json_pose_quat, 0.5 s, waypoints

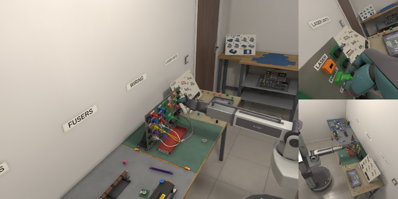R 827 -268 1069, 90 -20 -39, -24 -97 -5, 0, tips 14 36 121, 16 61 122, 7 33 70, -8 28 64, -18 30 57. Base. Camera 397 1299 1964, 35 -81 -47, -93 -37 -6
{"arm": {"position": [0.827, -0.268, 1.069], "rotation": [0.046, 0.826, -0.114, 0.550], "gripper": 0.000, "thumb": [0.014, 0.036, 0.121], "index": [0.016, 0.061, 0.122], "middle": [0.007, 0.033, 0.070], "ring": [-0.008, 0.028, 0.064], "little": [-0.018, 0.030, 0.057]}, "base": [0.000, 0.000, 0.000]}

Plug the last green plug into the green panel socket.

{"arm": {"position": [0.833, -0.267, 1.070], "rotation": [0.023, 0.838, -0.140, 0.527], "thumb": [0.018, 0.055, 0.114], "index": [0.020, 0.039, 0.115], "ring": [-0.008, 0.029, 0.063], "little": [-0.017, 0.031, 0.057]}}
